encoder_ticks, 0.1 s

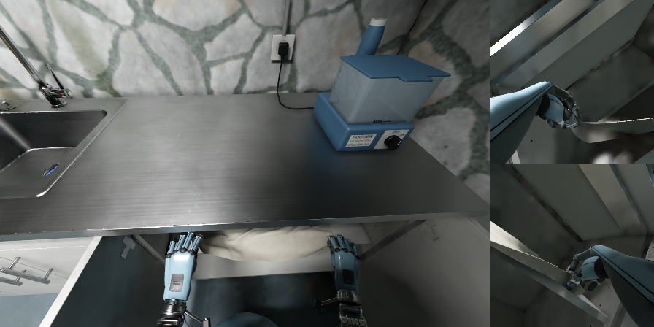R joints -6 0 27 57 -19 50 20, 395 -358 543, 66 -16 -73, 71 -17 68, 0, tips 17 81 123, 25 93 126, 6 93 127, -11 91 122, -28 94 106. L joints -25 4 -11 94 -2 33 2, 390 148 646, 71 -7 -70, -70 7 -71, 0, tips 15 -80 126, 25 -91 128, 6 -93 127, -11 -90 122, -27 -93 106. Torso joints 302. Camera 157 -4 1260, 70 -4 -71, -5 -100 0
1982,2048,2360,2700,1833,2622,2273,0,17,81,123,25,93,126,6,93,127,-11,91,122,-28,94,106,1767,2095,1928,3120,2026,2421,2070,0,15,-80,126,25,-91,128,6,-93,127,-11,-90,122,-27,-93,106,302

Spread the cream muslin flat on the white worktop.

1986,2050,2362,2684,1833,2628,2270,0,17,89,121,24,89,125,6,90,126,-11,91,122,-27,93,106,1777,2091,1931,3084,2024,2440,2072,0,17,-87,123,23,-86,126,6,-91,126,-11,-90,122,-27,-93,106,311
